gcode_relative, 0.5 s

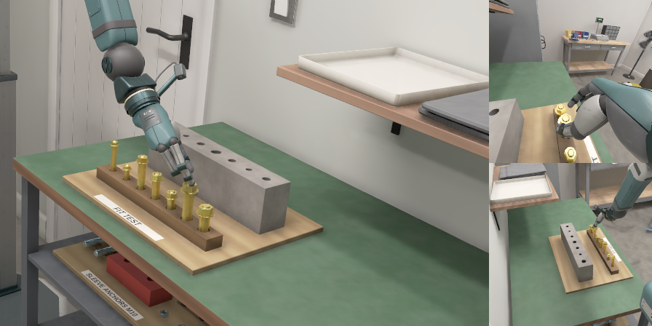R 782 29 128, 35 45 -82, 79 -61 0, 25, tips 15 19 124, 15 75 125, 6 43 74. Base. Camera 1711 -802 657, -64 67 -37, 69 72 11

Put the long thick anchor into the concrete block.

G91 G1 X1.1 Y-0.5 Z-8.4 A0.0 B0.0 C0.0 S18.5
M100 (thumb) -0.1 4.9 -0.3
M100 (index) 0.0 -4.1 0.0
